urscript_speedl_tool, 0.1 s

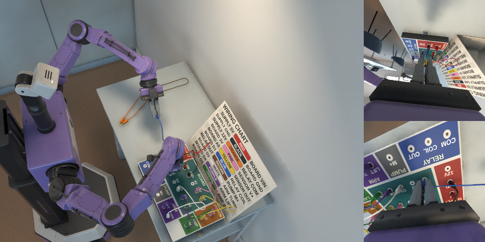R 41 1374 613, -1 100 0, -29 0 96, 10. L -32 1261 827, 23 71 -67, 95 0 32, 10. Base. Camera 1454, 5 84 53, 100 -6 0

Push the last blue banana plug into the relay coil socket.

speedl(in_tool([0.004, 0.001, 0.025, 0.00, 0.00, 0.00]), a=5) # right
rq_move(255) # right
speedl(in_tool([0.000, 0.000, 0.000, 0.00, 0.00, 0.00]), a=5) # left
rq_move(254) # left
set_base([0.000, 0.000, 0.00])
